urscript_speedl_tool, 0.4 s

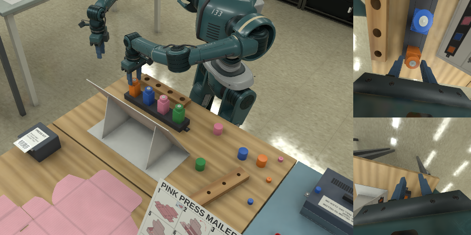R -314 1038 1477, 1 100 -1, 19 1 98, 33. L -148 1087 1348, 0 100 -1, -64 -1 -77, 45. Base. Camera 2050, 3 70 71, 100 -4 0

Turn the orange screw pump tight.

speedl(in_tool([0.000, 0.000, 0.000, 0.00, 0.00, 0.00]), a=5) # right
rq_move(179) # right
speedl(in_tool([0.000, 0.000, 0.000, 0.01, 0.01, -1.42]), a=5) # left
rq_move(244) # left
set_base([0.000, 0.000, 0.000])
